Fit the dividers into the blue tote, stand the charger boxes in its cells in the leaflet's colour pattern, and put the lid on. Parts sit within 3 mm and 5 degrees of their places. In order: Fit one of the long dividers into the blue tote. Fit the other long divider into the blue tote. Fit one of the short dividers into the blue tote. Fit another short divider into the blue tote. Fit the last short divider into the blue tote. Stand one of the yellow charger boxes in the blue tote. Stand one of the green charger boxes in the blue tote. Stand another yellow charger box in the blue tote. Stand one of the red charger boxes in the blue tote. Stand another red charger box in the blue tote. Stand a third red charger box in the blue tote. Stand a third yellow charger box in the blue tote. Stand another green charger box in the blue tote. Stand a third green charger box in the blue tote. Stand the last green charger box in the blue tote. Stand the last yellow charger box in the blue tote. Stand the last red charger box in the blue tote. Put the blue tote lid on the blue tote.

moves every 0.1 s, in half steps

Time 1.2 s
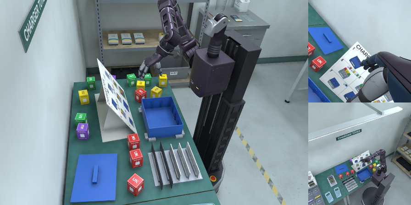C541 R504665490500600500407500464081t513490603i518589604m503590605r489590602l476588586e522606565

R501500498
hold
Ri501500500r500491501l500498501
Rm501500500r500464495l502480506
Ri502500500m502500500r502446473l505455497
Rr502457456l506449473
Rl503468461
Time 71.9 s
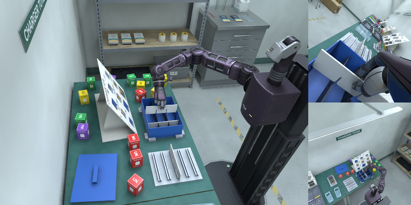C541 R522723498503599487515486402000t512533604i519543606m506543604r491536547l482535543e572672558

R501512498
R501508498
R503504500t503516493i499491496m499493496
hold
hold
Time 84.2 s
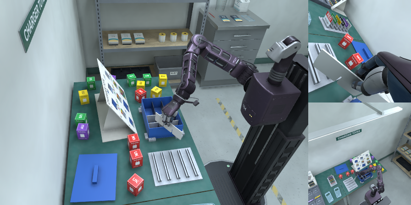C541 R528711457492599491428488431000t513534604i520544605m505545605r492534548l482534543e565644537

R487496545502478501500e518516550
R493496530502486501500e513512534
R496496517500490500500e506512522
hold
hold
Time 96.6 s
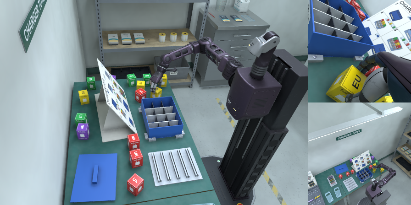C541 R516733553498600497441497419051t513508604i520572606m505571606r492534555l482532550e590673592

Rt499500500i500496500m500500499
Rt500499500i500496500
Rt500501500i500501500m500499500
Rt501512500i500497500m500494500r500500499l501501499
Rt501521497i499492499m500490499r500500498l501500498
Rt502525495i499488498m500487497r500500497l501500498
Rl500500498
Rt501524495i499487499m499485497r500500498l500500498
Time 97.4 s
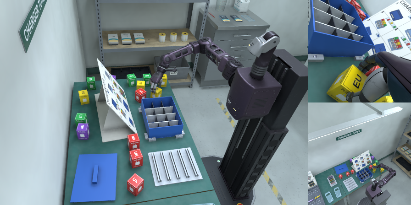C541 R516734553498600497441497419046t513511604i520570605m506570605r492534552l482533547e590673592

R500494497m499486497r500500498l500500498
R501484498r500500498
R501468498t501525495r500500498l500501498
R501448498500498500500
R499426492500496500500r500501498l500501498
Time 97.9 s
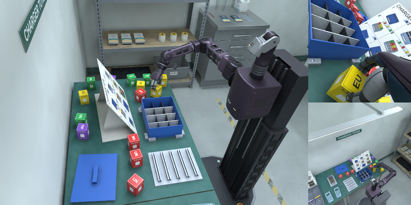C541 R516726553498600497442497419046t513511605i519569605m505569605r492533550l482534545e591672593

R499408484500494500500
R497404470500488500500
R492408453500478500500e468476487
R487430432500470500500r499501499l500501499e449470478
R485460421500466500500e443470474
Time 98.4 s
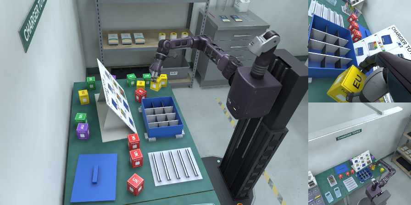C541 R514706542498600497456497410046t513511605i519569605m505569605r492535548l482535543e586668591

R485486415500462500500
R485496415500462500500
R485500415500460500500
R485500415500462500500
R486500416500462500500
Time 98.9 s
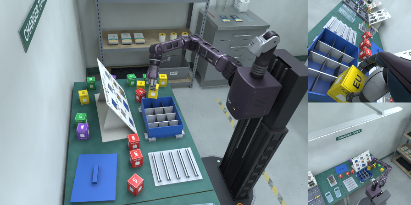C541 R510705522500600497488497401046t513511605i519569605m505569605r491535547l482535543e569663581

R486498416500462500500
R487500422499464502500e442492444
R488504430499470502500e451494448
R492510445500476500500e461500455
R495520459500482500500e471506465
